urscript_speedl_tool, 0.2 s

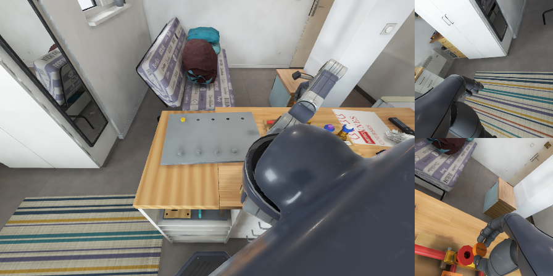R 457 469 668, 0 100 0, 23 0 97, 21, tips 15 29 124, 23 64 125, 6 64 125, -10 43 56, -22 42 51. L -509 484 -36, 0 100 0, 71 0 -71, 96, tips 15 12 123, 21 -106 124, 4 -106 125, -13 -107 122, -28 -104 102. Base. Head -45 48. Camera 1549, 0 74 67, 100 0 0

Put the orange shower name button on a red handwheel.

speedl(in_tool([-0.001, -0.001, 0.018, -0.02, 0.00, -0.02]), a=5) # right
rq_move(239) # right
set_thumb([0.000, 0.000, 0.000]) # right
set_index([0.000, 0.000, 0.000]) # right
set_middle([0.000, 0.000, 0.000]) # right
set_ring([0.000, 0.000, 0.000]) # right
set_little([0.000, 0.000, 0.000]) # right
speedl(in_tool([0.000, 0.000, 0.000, 0.00, 0.00, 0.00]), a=5) # left
rq_move(0) # left
set_thumb([0.000, 0.000, 0.000]) # left
set_index([0.000, 0.000, 0.000]) # left
set_middle([0.000, 0.000, 0.000]) # left
set_ring([0.000, 0.000, 0.000]) # left
set_little([0.000, 0.000, 0.000]) # left
set_base([0.000, 0.000, 0.00])
set_head([0.00, 0.00])
